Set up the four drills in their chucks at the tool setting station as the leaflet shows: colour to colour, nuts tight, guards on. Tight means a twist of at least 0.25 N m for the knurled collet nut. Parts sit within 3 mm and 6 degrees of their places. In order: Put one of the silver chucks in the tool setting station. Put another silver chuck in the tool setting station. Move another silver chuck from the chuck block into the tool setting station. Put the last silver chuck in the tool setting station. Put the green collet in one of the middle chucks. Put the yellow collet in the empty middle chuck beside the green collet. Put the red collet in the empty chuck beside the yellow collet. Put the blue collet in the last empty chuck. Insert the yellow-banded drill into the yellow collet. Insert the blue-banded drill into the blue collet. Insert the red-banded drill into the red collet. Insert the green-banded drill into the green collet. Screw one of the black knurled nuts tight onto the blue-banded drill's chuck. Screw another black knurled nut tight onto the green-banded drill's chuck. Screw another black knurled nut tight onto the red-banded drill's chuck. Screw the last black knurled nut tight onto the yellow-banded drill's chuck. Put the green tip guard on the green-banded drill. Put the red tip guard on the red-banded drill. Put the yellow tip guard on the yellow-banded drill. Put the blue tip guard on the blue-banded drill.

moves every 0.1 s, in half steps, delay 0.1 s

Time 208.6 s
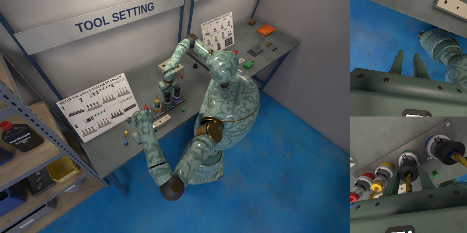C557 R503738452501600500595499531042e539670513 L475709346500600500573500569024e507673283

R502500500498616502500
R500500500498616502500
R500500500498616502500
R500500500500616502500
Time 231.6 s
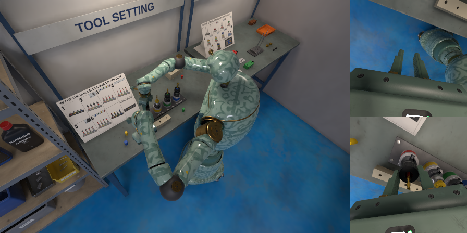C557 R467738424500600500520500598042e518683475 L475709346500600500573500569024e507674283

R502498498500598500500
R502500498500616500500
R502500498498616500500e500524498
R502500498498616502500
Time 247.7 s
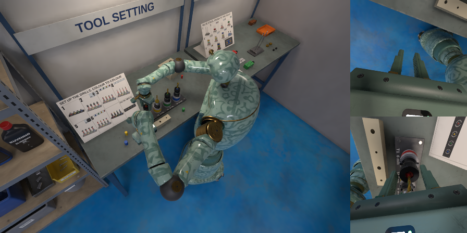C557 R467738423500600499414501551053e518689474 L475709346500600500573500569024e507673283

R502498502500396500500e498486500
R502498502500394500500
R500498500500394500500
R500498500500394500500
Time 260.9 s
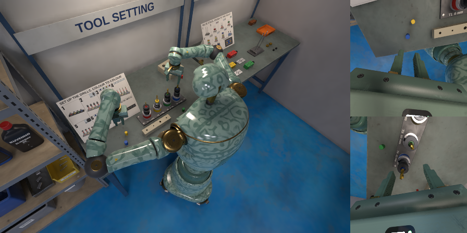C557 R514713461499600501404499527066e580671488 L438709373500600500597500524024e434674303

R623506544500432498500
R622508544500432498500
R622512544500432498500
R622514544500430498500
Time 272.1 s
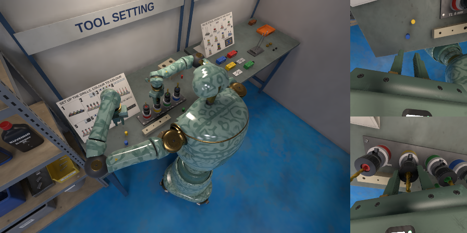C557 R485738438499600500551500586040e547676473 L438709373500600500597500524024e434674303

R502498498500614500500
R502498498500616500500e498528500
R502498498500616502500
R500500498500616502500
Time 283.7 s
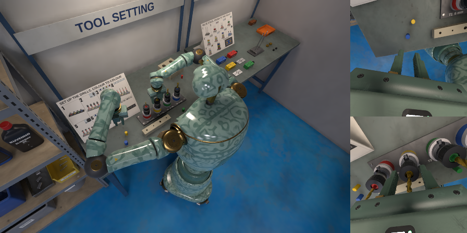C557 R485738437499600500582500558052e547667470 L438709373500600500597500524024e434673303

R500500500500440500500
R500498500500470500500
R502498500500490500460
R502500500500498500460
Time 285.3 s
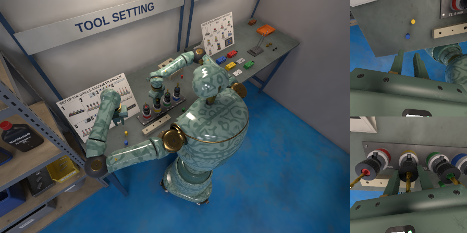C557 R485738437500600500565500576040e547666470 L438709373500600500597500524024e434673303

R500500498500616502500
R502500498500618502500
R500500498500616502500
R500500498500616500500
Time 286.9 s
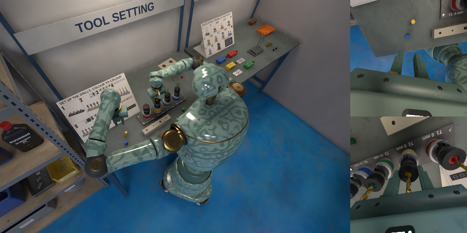C557 R485738437500600500410500457040e547682473 L438709373500600500597500524024e434674303

R500500498500616500500e500536498
R500500498500616500500
R502500498498612502500
R502500498498590502500
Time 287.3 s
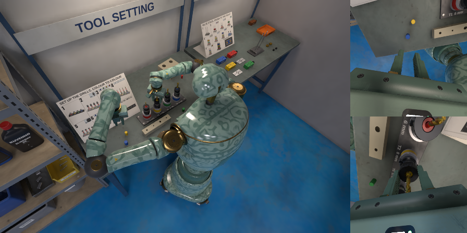C557 R485738438500600500410500543040e547689473 L438709373500600500597500524024e434674303

R501500496498562500514
R499500496500532500512
R500500498
hold
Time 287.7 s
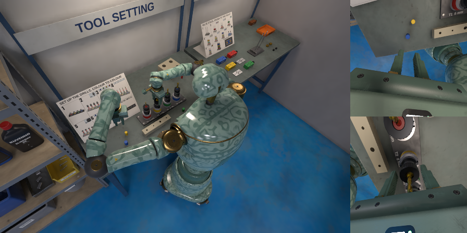C557 R485738437500600500433500574052e547693472 L438709373500600500597500524024e434674303

hold
hold
hold
R502500500500454498500
R502500500500410498500
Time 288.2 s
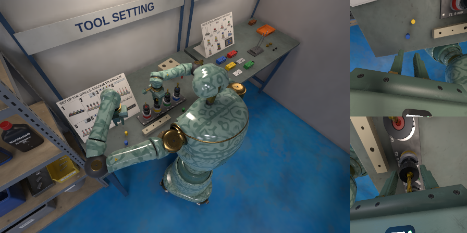C557 R485738437500600500433500574052e547693472 L438709373500600500597500524024e434674303

R500498500500396500500
R500498500500394500500
R502498500500392500500
R502498500500392500500
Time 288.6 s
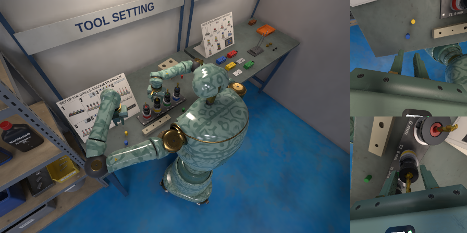C557 R485739437500600500400500509052e547686473 L438709373500600500597500524024e434674303

R500498500500394498500e500482500
R500498500500394498500
R500498500498394500500
R502498500498394500500
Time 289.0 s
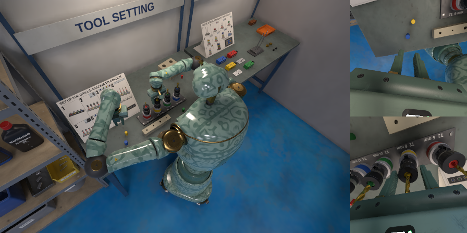C557 R485739437501600500426501433052e547681473 L438709373500600500597500524024e434674303

R502498500500394500500
R500500500500394500500
R500500500500392500500
R500498500500392500500
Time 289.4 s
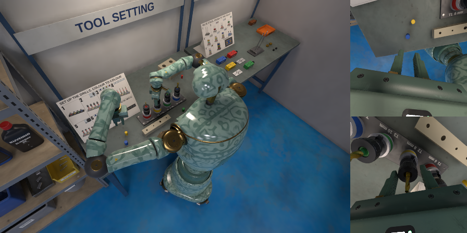C557 R485739437501600500498500400052e547676472 L438709373500600500597500524024e434674303

R502498500500394498500
R500498500500394498500
R500500500500394500500
R502498500500394500500
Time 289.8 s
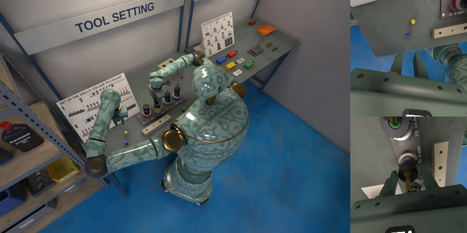C557 R485739437501600501572500430052e547672471 L438709373500600500597500524024e434674303

R502498500500394500500
R500498500500396498500e500496498
R500500500500418498500
R500500500500444500500
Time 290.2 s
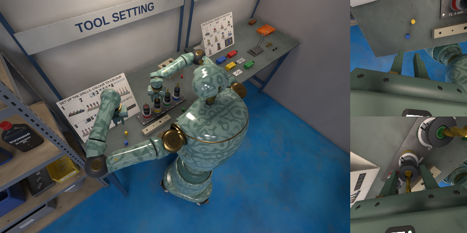C557 R485738437500600501600500504052e547669471 L438709373500600500597500524024e434673303

R502500500500472500500
R502498500500492500460
R500498500500500500460
R500498500500500500460
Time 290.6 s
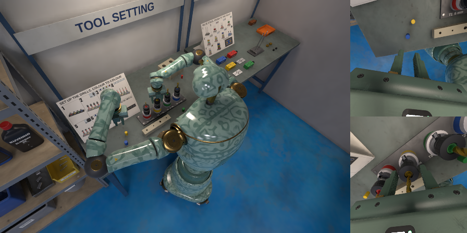C557 R485738437500600501595500530047e547669471 L438709373500600500597500524024e434673303

R500500500500500500490
R500500500500500500490
R500500500500500500490
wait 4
R500500498500546500500
R500500498500592500500
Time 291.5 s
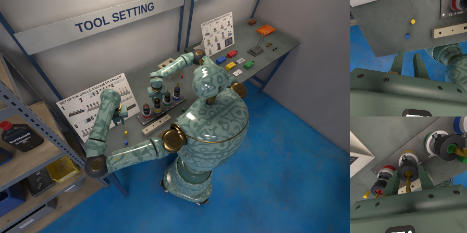C557 R485738437500600501595500530041e547669471 L438709373500600500597500524024e434673303

R500500498500608500500
R502500500500608502500
R502500498500608502500
R500500498500608502500
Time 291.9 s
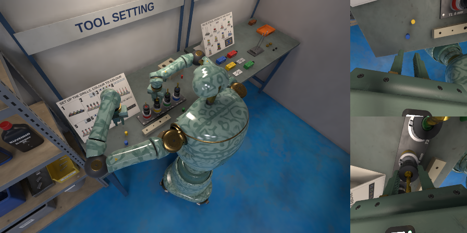C557 R485738437501600501590500456041e547671471 L438709373500600500597500524024e434673303

R500500498500608502500
R502500498500608502500
R502500498500608502500
R502500498500608502500e503524505
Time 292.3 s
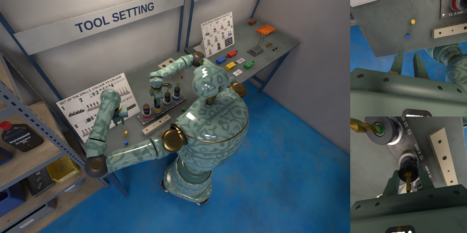C557 R485738437501600501529500404041e547674472 L438709373500600500597500524024e434673303

R502500498500608502500
R500500498498608500500
R500500498498608500500
R502500498500608502500
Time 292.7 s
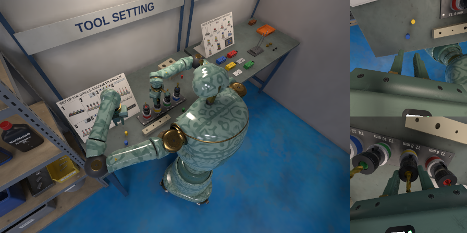C557 R485738437501600500449500414041e547679473 L438709373500600500597500524024e434673303

R502500498500608502500e503530504
R502500498500604500500
R502500498500582500500
R501500496500558500500
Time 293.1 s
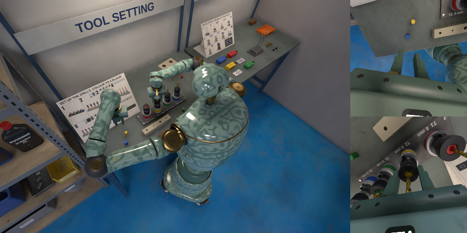C557 R485739438500600500402500478041e547684473 L438709373500600500597500524024e434673303

R501500496500536500500
R502500498498522500500
R502500498498516500500
R501500496500516500500
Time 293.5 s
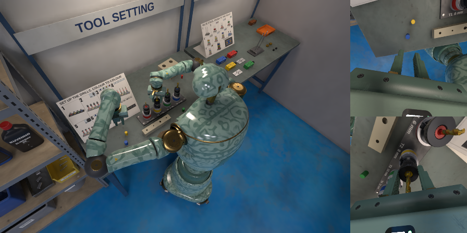C557 R485739438500600500401500511041e547686473 L438709373500600500597500524024e434673303

R501500496500516500500
R499500496500514500500
R499500496500514500500
R502500498500514500500
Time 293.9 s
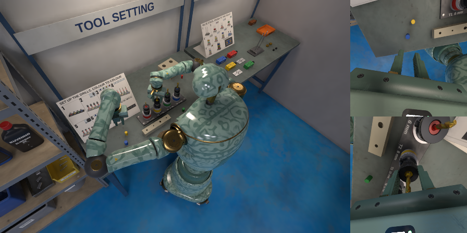C557 R485739438500600500403500523041e547687473 L438709373500600500597500524024e434673303

R502500498498514500500
R500500498498516500500
R499500496500516500500
R499500496500516500500
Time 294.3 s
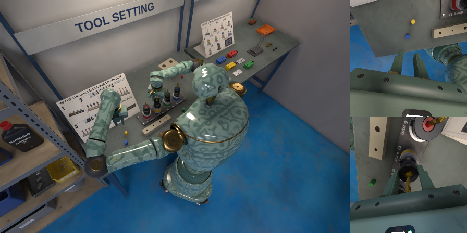C557 R485739438500600499406500534041e548688473 L438709373500600500597500524024e434673303

R499500496500516500500
R501500496500516500500
R501500496500516500500
R500500498498516500500
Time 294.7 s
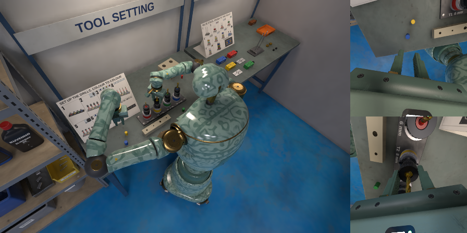C557 R485739438500600500411500545041e547689473 L438709373500600500597500524024e434673303

R500500498498512500500
R499500496500508500500
R499500496500506500500
R499500496500508500500
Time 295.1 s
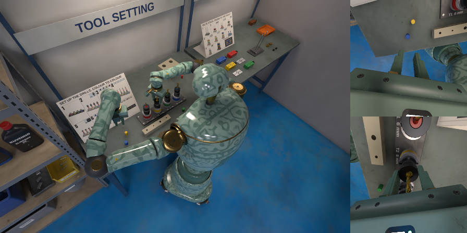C557 R485739438500600500415500552041e547689473 L438709373500600500597500524024e434673303

R501500496500508500500
R501500496500506500500
R500500498500500500500
hold
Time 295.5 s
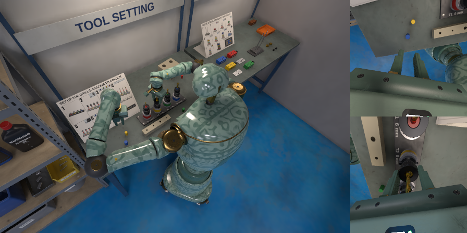C557 R485739438500600500417500555041e547690473 L438709374500600500597500524024e434673303

hold
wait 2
R500500498500498500515
hold
hold
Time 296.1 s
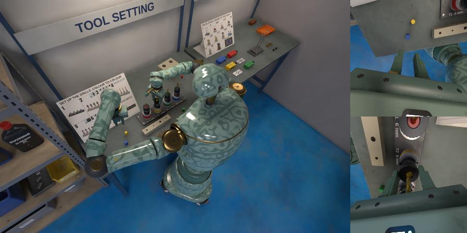C557 R485739437500600500416500555056e547690473 L438709373500600500597500524024e434673303

hold
R502498502
hold
hold
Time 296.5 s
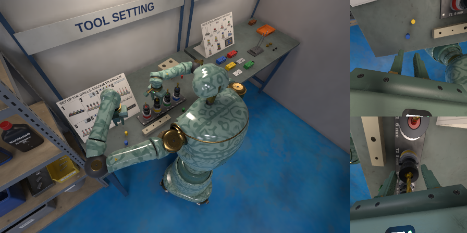C557 R485739437500600500416500555056e547690473 L438709373500600500597500524024e434673303

hold
R500484500
R500468498
R502454498
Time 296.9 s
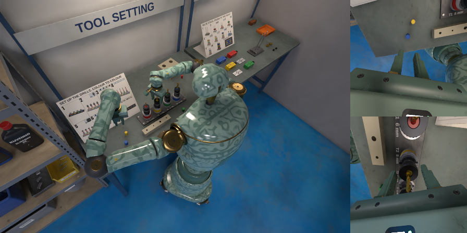C557 R485736438500600500416500554056e547689473 L438709373500600500597500524024e434673303

R502444500
R502438500
R506438501500494500488
R537446501500464500500
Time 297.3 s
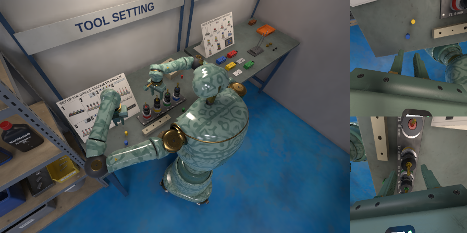C557 R485724437500600500416500554056e547681473 L438709373500600500597500524024e434673303

R572460503500430500500
R597482504500406500500
R607504504500394498500
R605522505500388498500
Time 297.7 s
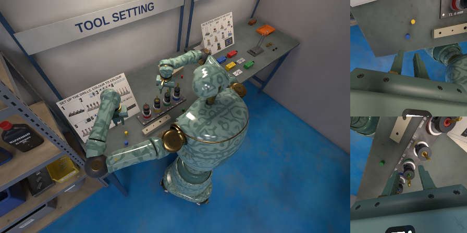C557 R502717438499600500400499501044e557673479 L438709373500600500597500524024e434673303

R599532504500388498500
R591546504500388498500e571516528
R580560504502386498500
R568578504502386498500
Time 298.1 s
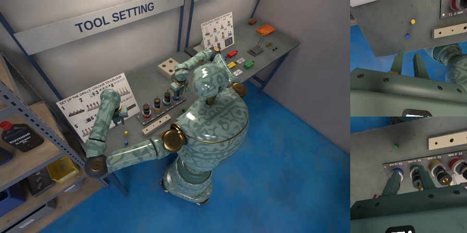C557 R522726439499600500434499425044e574674487 L438709373500600500597500524024e434673303

R556590503500390498500
R537596501500396498500
R524596499500406498500
R512578500500434500500
